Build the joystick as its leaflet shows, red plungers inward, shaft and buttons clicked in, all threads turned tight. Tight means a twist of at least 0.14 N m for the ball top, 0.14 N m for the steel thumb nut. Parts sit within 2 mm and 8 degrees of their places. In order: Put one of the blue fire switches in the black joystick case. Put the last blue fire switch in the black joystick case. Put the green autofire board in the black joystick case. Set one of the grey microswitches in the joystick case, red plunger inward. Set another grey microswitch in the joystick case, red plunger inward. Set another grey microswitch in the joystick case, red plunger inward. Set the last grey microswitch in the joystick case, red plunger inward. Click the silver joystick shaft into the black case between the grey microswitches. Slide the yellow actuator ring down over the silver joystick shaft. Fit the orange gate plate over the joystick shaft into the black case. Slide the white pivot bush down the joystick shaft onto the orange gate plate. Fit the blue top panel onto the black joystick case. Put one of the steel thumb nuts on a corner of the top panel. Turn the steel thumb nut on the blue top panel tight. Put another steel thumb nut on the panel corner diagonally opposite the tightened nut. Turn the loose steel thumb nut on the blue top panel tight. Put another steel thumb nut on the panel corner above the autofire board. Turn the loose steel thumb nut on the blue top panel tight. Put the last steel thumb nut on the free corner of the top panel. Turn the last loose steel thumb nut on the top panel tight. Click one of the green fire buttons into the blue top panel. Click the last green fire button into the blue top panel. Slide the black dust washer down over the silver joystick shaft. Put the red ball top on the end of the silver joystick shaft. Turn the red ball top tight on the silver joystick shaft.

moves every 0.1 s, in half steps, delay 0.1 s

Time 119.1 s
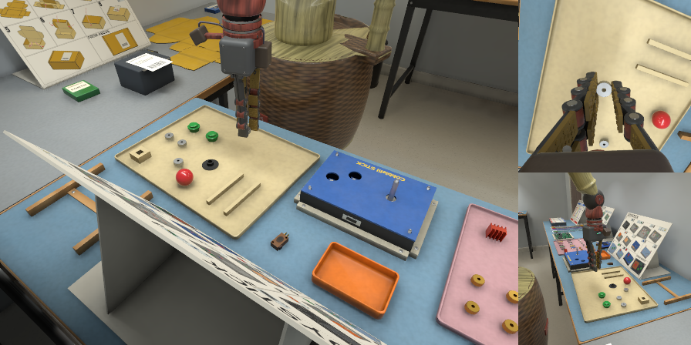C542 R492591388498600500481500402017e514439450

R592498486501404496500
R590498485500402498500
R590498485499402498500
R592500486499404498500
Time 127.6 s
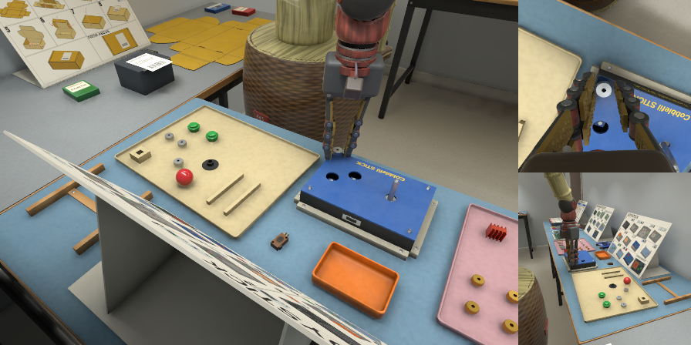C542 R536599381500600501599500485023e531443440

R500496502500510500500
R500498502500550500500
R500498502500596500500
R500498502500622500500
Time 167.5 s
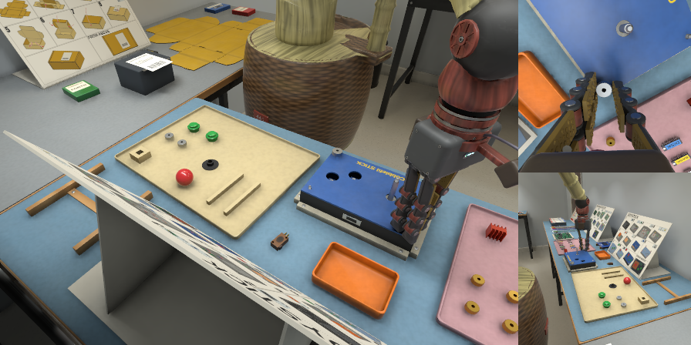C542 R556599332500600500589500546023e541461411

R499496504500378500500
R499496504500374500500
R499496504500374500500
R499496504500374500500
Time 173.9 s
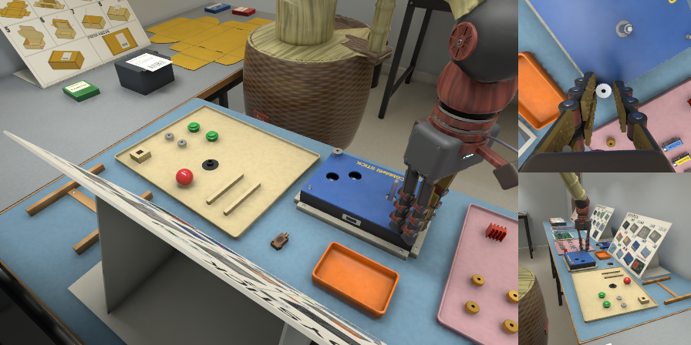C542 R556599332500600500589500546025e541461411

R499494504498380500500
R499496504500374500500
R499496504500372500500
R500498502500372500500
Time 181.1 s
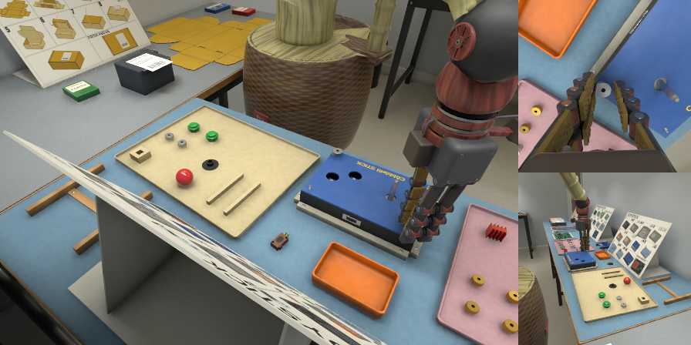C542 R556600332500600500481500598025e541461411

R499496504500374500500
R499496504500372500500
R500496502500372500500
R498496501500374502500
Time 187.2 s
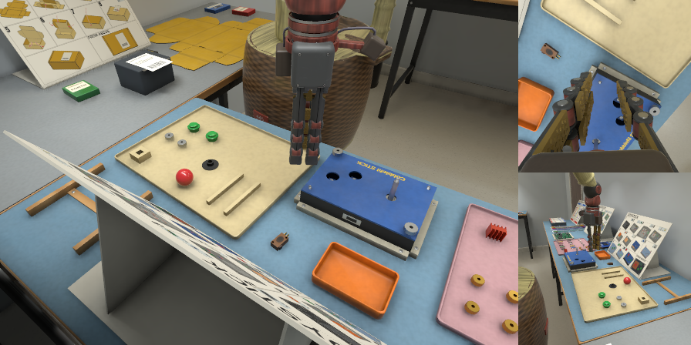C542 R513583361501600499499501600031e522442438

R396498571500422502500
R396498571501422504500
R396496571501420504500
R398498572501420502500
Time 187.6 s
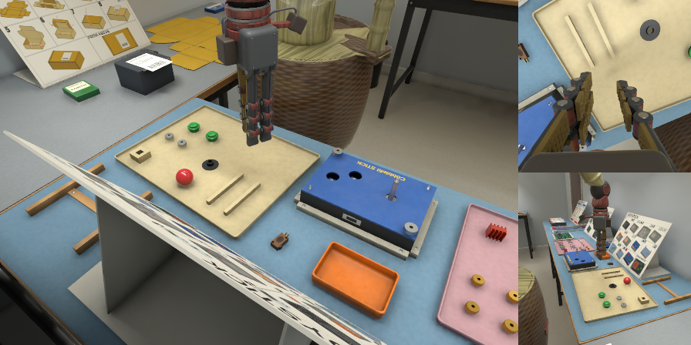C542 R492583375501600499446501584031e515439446

R396498571501420502500
R396500571501422504500
R396504569501422504500
R403520567501426502500
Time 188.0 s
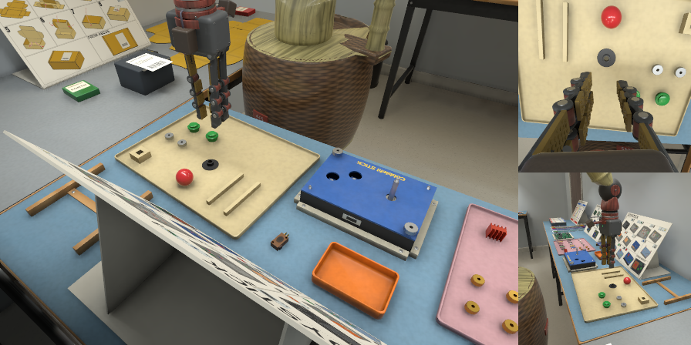C542 R468583391501600499407501536031e507438454

R411540560501434502500
R431568547501448502500
R451582531501464504500
R475580519501480502500
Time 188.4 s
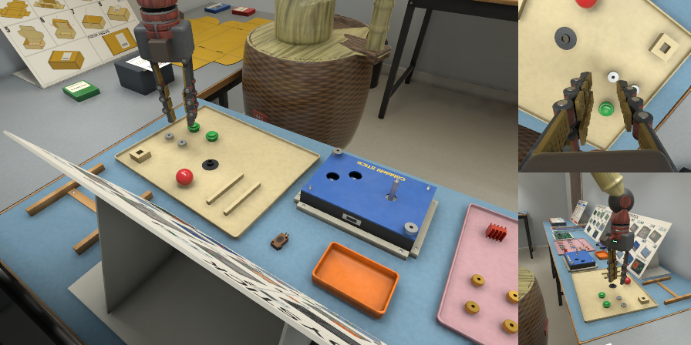C542 R455593400501600500400501501031e499442452

R490560508
R497532503500498502500
R501510502
hold
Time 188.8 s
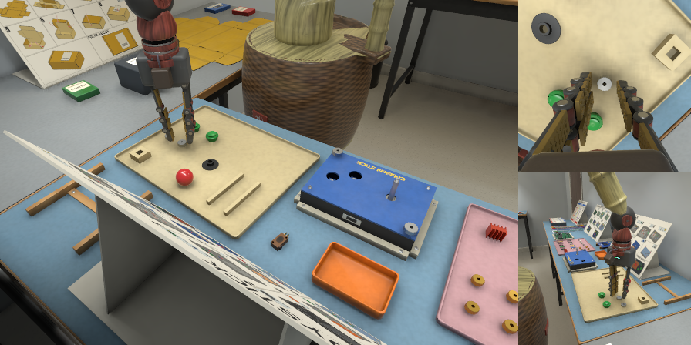C542 R452604402501600500400501495031e492448446

hold
R500512502
R500524500
R500522502
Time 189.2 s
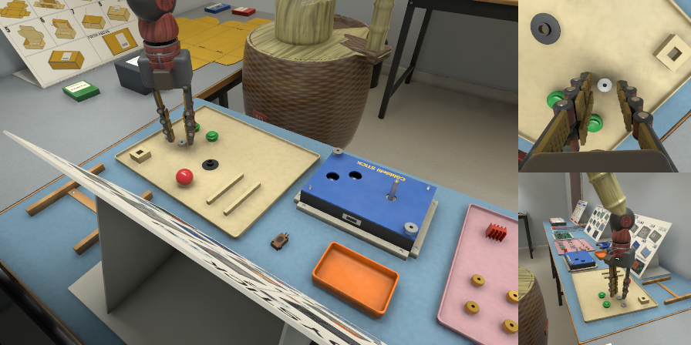C542 R453606402500600500400500495031e491449446

hold
hold
R501496502
hold
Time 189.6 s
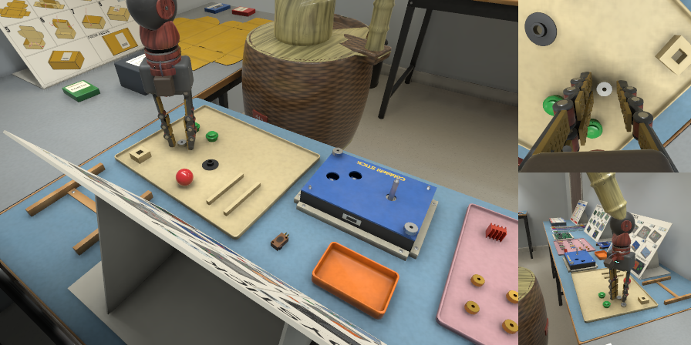C542 R452608402500600500400500495031e490450444

R500498502500500500479
hold
hold
hold
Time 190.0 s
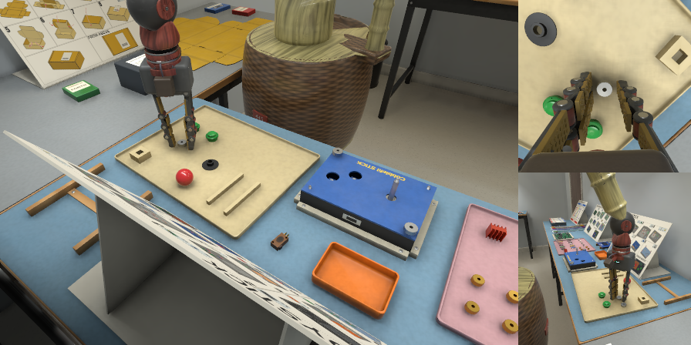C542 R452608402500600500400500495031e490450444

hold
hold
hold
hold
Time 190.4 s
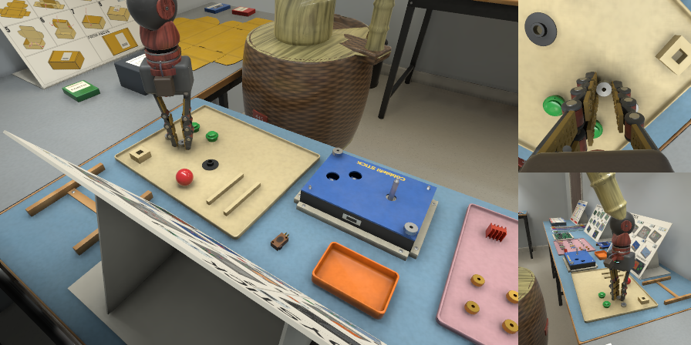C542 R452608402500600500400500495018e490450444

hold
hold
hold
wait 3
R502476500500498500500
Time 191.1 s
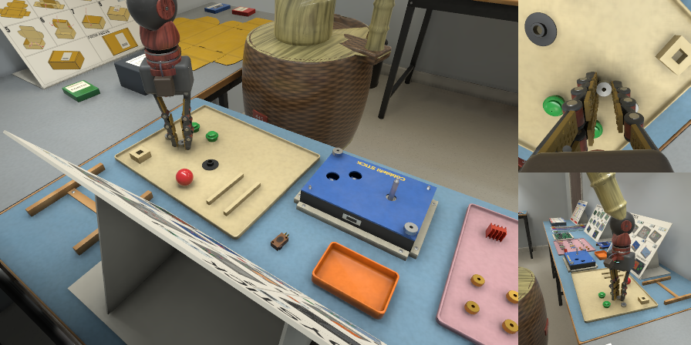C542 R452608402500600500400500495017e490450444

R509452498500492500500
R526428488500472502500
R545424476500448500500
R561436460500428500500
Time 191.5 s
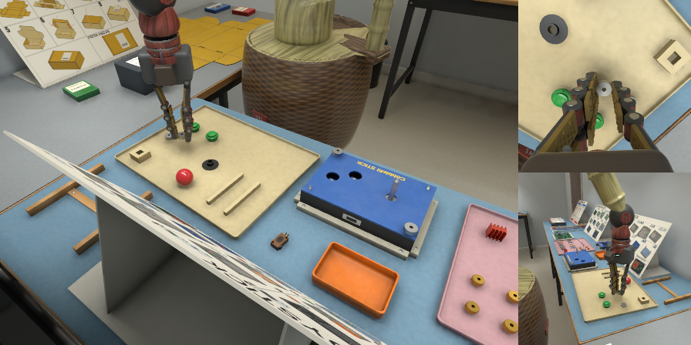C542 R455600401500600500401500487017e495446448

R571462454500416498500
R574482452500412498500
R574492452500410498500
R574496452499410498500
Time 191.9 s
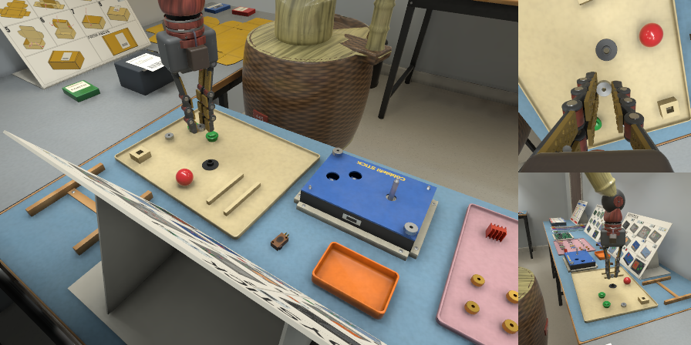C542 R468591391499600501422500437017e504442448

R576498453498410500500
R576498453498410500500
R576498453500410498500
R576498453500410498500
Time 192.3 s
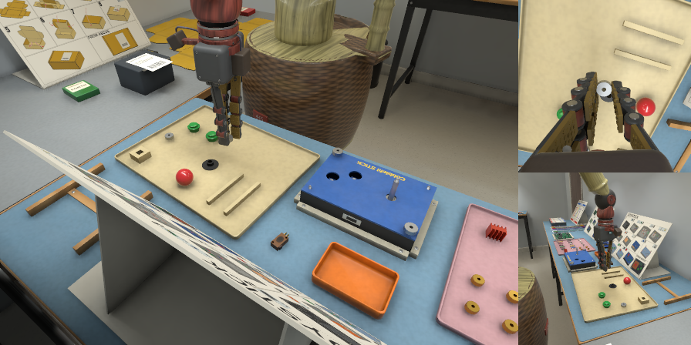C542 R483591381499600500475500403017e510442444

R574496452499410498500
R576496453499410498500
R576496453499412498500
R576500453500412500500
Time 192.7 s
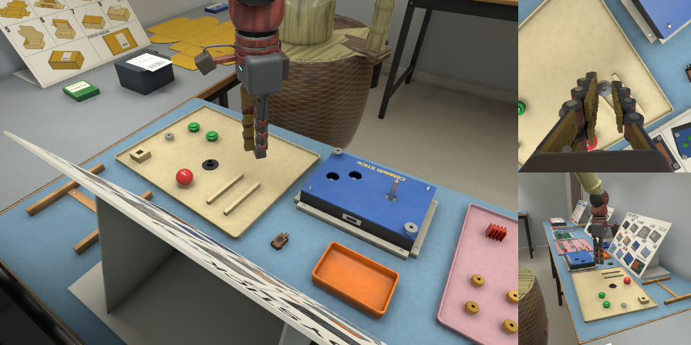C542 R498591371499600501538501407017e516443439

R574502452498412500500
R568508457499418498500
R559510463499428498500
R541516475500448498500
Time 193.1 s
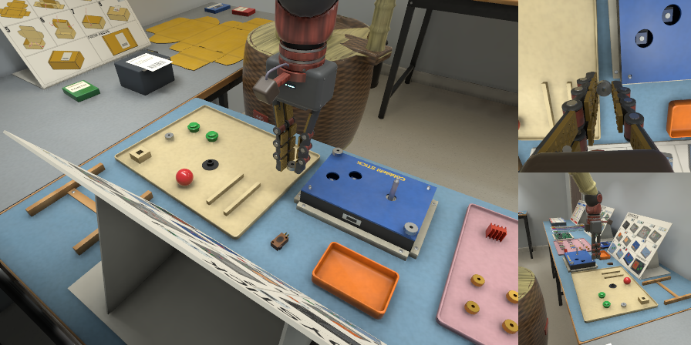C542 R513592361499600500584501446017e521446432

R524516485500470500500
R509514496498488500500
R504508501498496500500
R501502504
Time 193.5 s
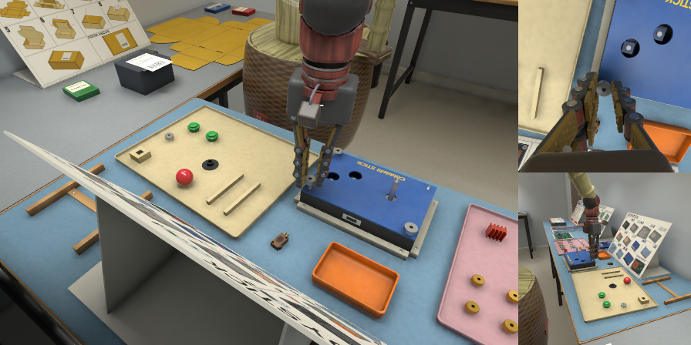C542 R519596356499600500595501470017e524449428

hold
hold
R501498502
R501500504
R501502504
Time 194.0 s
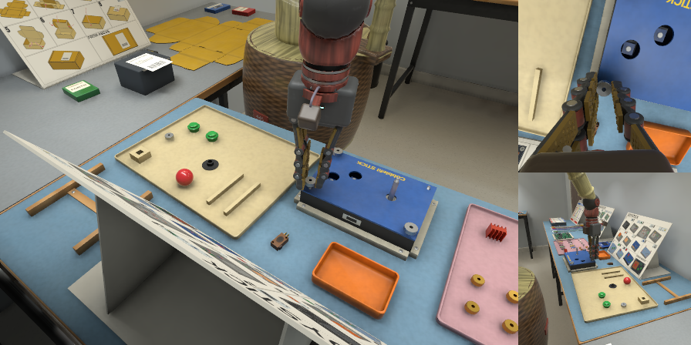C542 R520597356499600500595501470017e524449427

R501502504
R500502502
R500502502
hold
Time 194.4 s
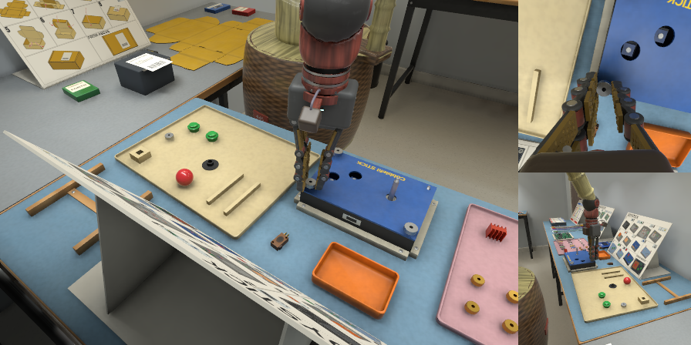C542 R520598357499600500595501470017e524450427

hold
R500500502498548500500
R500500502498598500500
R500500502500626500500
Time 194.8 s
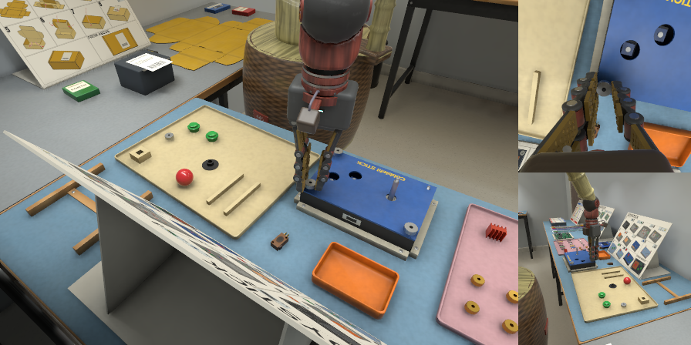C542 R520598357499600500587501451017e524450426

R500500502500628500500
R500500502500628500500
R500498502498628500500
R500498502498628500500
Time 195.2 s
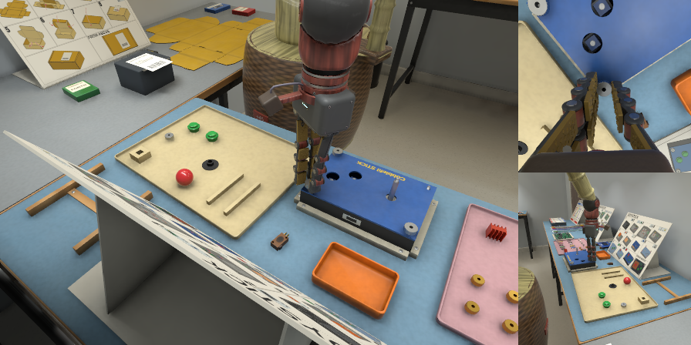C542 R520598357499600501527501404017e524450426

R500498502500628500500
R500498502500628500500
R499498504498628500500
R499498504498628500500
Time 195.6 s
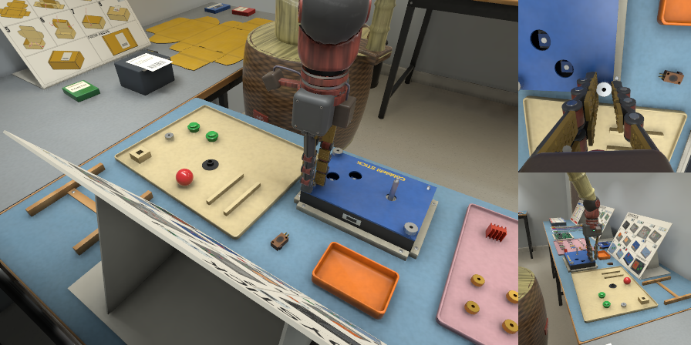C542 R519598357499600501442501419017e524450426

R499498504498628500500
R500498502500626500500
R500498502500626500500
R500498502498626500500
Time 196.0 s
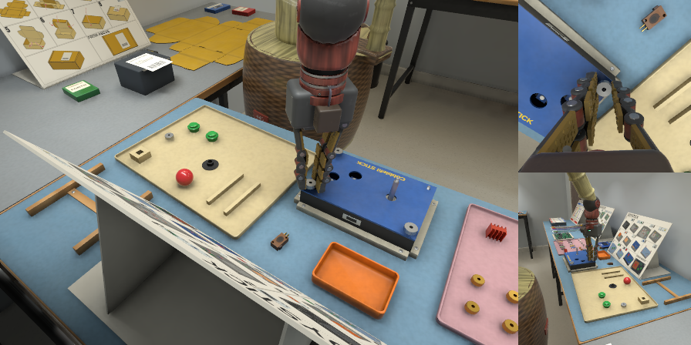C542 R519598357500600501400500506017e523450426

R500498502498628500500
R500498502498628500500
R501498502500626500500
R501498502500626500500
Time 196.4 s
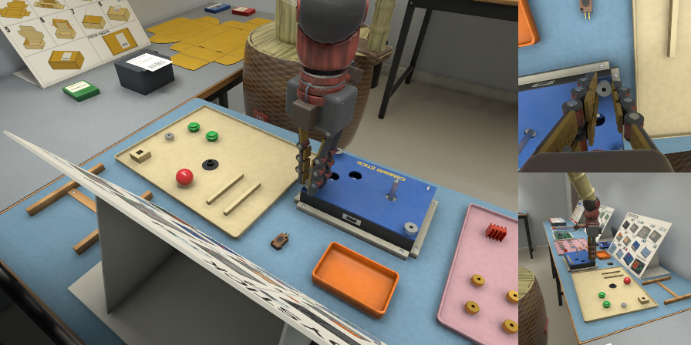C542 R520598357500600500434500575017e523450426

R501498502498626500500
R500498502498628500500
R500498502498628500500
R500498502500626500500
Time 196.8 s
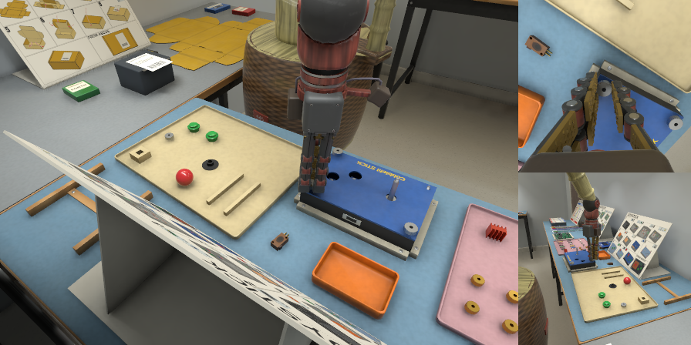C542 R520598357500600500517500599017e523450427

R500498502500626500500
R500498502500626500500
R500498502500618500500
R500498502500576500500
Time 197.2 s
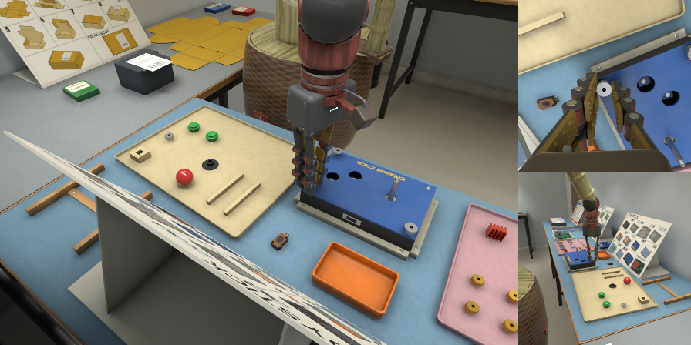C542 R520598357500600500588500548017e524450427

hold
hold
hold
R500498502500496500510
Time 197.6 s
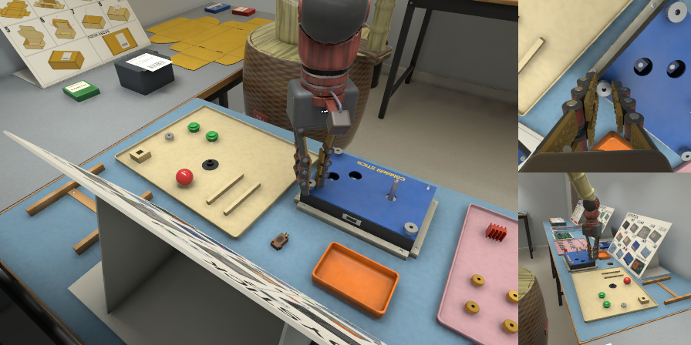C542 R520598357500600500599500517017e524450426

R500498502500494500508
hold
R499498504498488500500
R501496504498448501500
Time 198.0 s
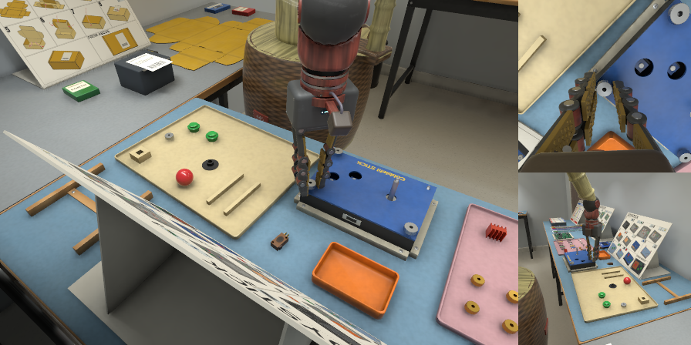C542 R520599357500600500598500520025e524450426

R501494504500404502500
R501494502500380500500
R500496502500374500500
R499498504500374500500
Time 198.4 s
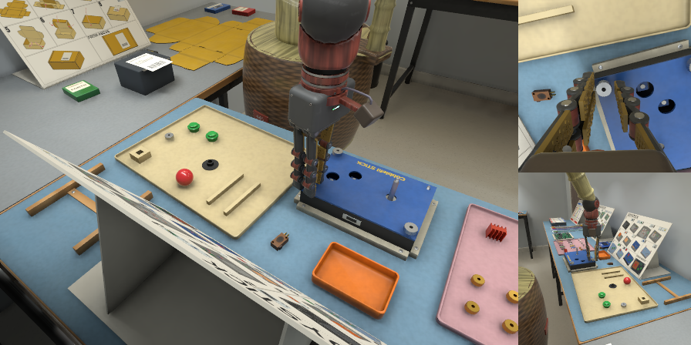C542 R520598357500600500565500576025e524450427

R499498504500374500500
R499496504500374500500
R499496504500372500500
R499496504500372500500
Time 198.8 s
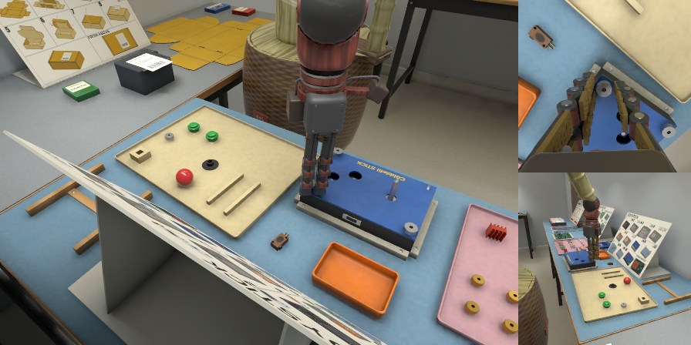C542 R520599357500600500481500598025e523450427

R500496502500374500500
R500496502500374500500
R500496502500372500500
R500498502500372500500
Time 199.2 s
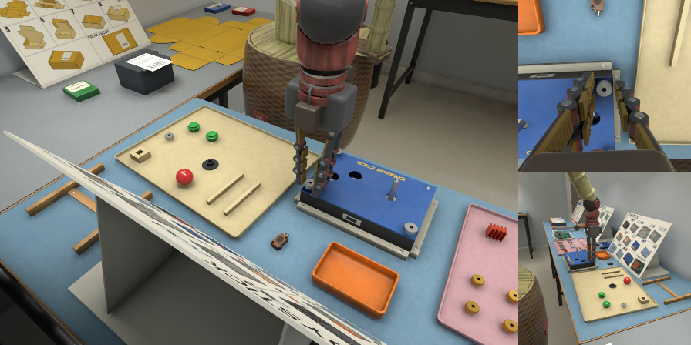C542 R520598357501600501411500546025e523450426

R498496501498374500500
R499496504498374500500
R499496504500374502500
R500498502500374502500
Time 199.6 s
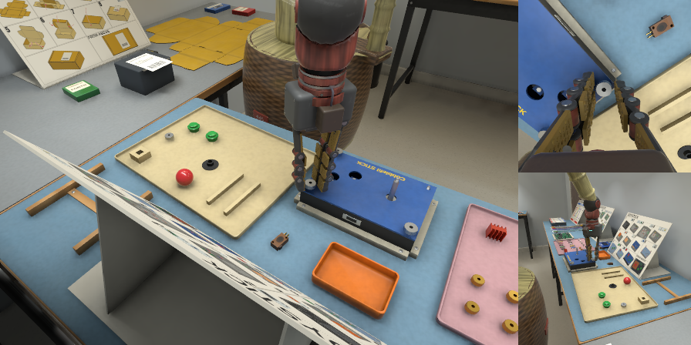C542 R519598357501600500408501460025e523450427

R502498500500374500500
R502496500500374500500
R501496502500372500500
R501496502500372500500
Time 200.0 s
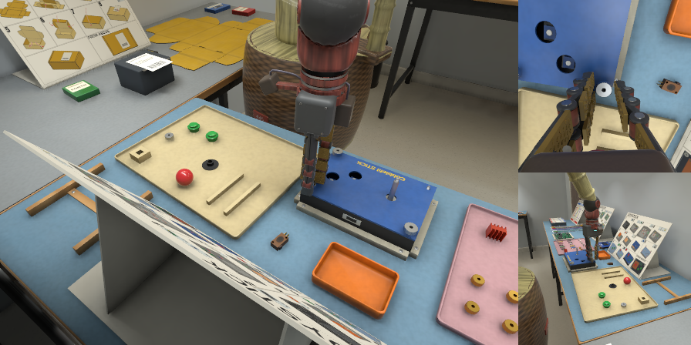C542 R519599356500600501474501403025e523450426

R501496504500374500500
R501496502498374500500
R501498502498374500500
R499498504500374500500
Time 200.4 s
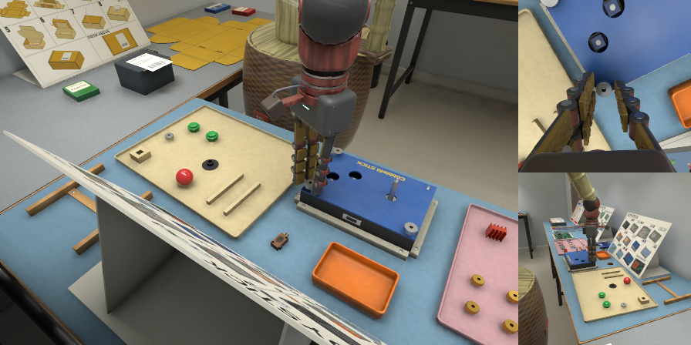C542 R520599357500600500559500419025e524450426

R499496504500382502485
R501496502500426500500
R501496502500476500500
hold
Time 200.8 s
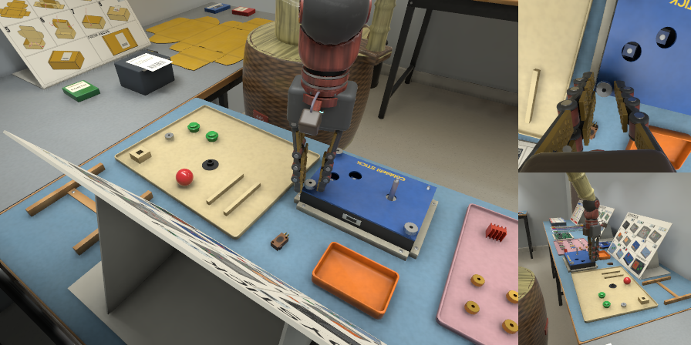C542 R520599357500600500596500473023e524450426

R500496502498510500500
R500496502498550500500
R500496502500596500500
R500496502500622500500
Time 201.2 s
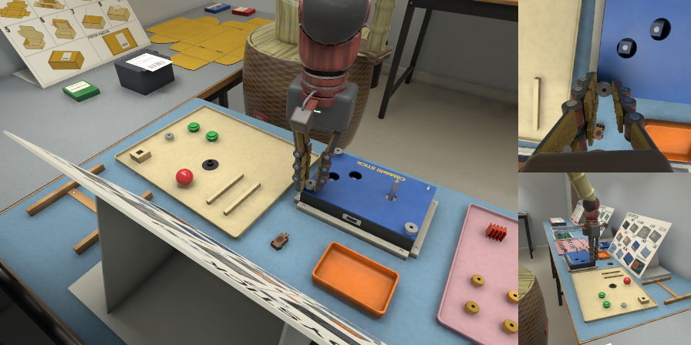C542 R520599357500600500587500451017e524450426

R500496502500626500500
R500496502500628500500
R500496502500628500500
R497496503500626500500
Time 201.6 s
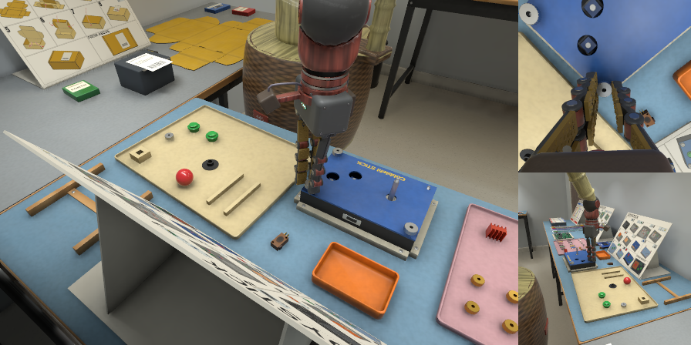C542 R520599357500600501516501401017e524450426

R497496503500626500500
R499496504500626500500
R499496504500628500500
R499496504500628500500
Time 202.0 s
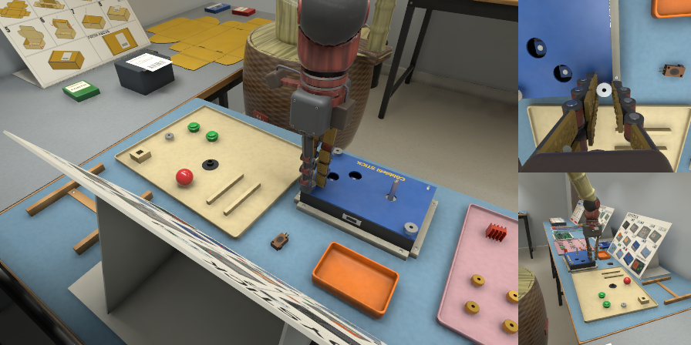C542 R519599357500600501425500433017e523450426

R499496504500626500500
R499496504500626500500
R499496504500626500500
R499496504500628500500
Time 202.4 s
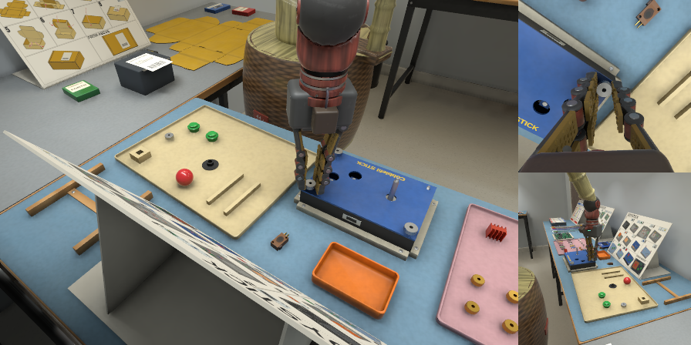C542 R519599357500600501400500506017e523450426

R499496504498628500500
R501496504498626500500
R501496504500626500500
R501496504500626500500
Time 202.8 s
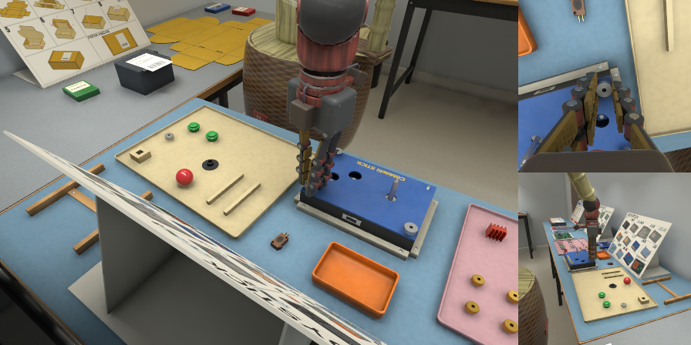C542 R519599357500600500442500581017e523450427

R501496504500628500500
R501496504500628500500
R501496504498626500500
R501496502498626500500
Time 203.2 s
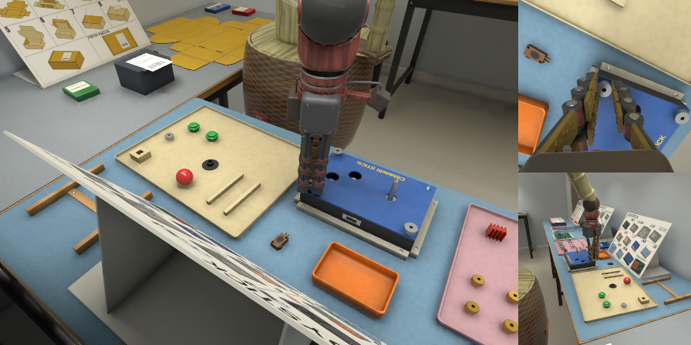C542 R520599357500600500528500596017e524450427

R501496502500626500500
R501496502500626500500
R501496502500618500500
R501496502500578500500
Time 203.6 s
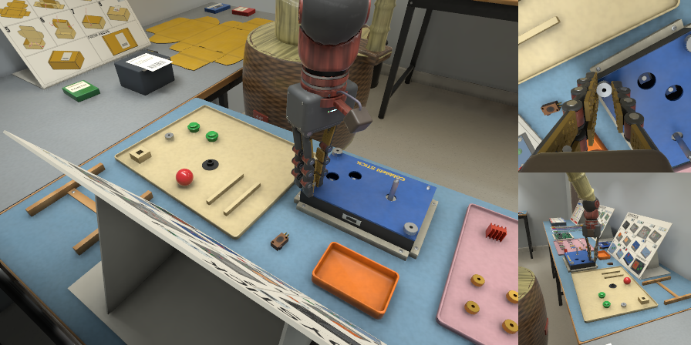C542 R520599357499600500592501539017e524450427

hold
hold
hold
R501496504500496500510
R501496504500494500508
